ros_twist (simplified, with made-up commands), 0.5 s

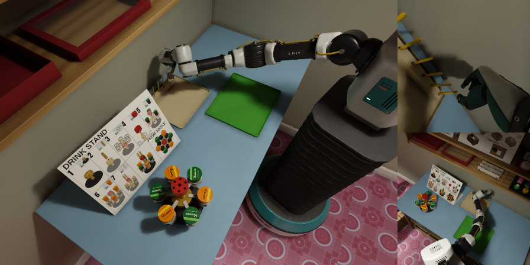R 277 -844 923, -39 -27 -88, 40 -91 11, 8, tips 15 31 124, 16 64 126, 6 44 74, -10 40 66, -21 39 59. Base. Camera 819 -67 1745, -37 -38 -84, -72 69 0

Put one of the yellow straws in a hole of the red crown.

twist: {linear: {x: 0.000, y: -0.001, z: -0.035}, angular: {x: 0.01, y: 0.01, z: 0.00}}
gripper: {position: 0.008}
thumb: {thumb_x: 0.000, thumb_y: 0.000, thumb_z: 0.000}
index: {index_x: 0.000, index_y: 0.000, index_z: 0.000}
middle: {middle_x: 0.000, middle_y: 0.000, middle_z: 0.000}
ring: {ring_x: 0.000, ring_y: 0.000, ring_z: 0.000}
little: {little_x: 0.000, little_y: 0.000, little_z: 0.000}
cmd_vel: {linear: {x: 0.000, y: 0.000}, angular: {z: 0.000}}
